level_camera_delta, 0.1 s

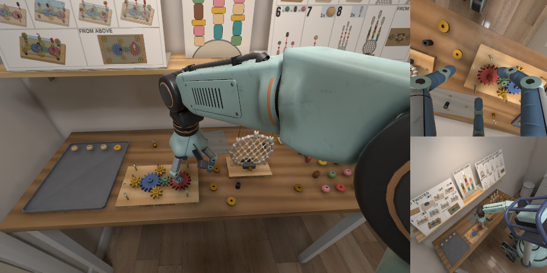R -43 417 326, 0 100 1, -100 0 8, 83, tips 0 -55 147, 40 23 147, -41 23 147. Base. Head -3 42. Camera 518, 0 67 74, 100 0 0

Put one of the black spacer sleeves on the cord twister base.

R509502499500495500481t500508500i489494500m510494500 B500500500
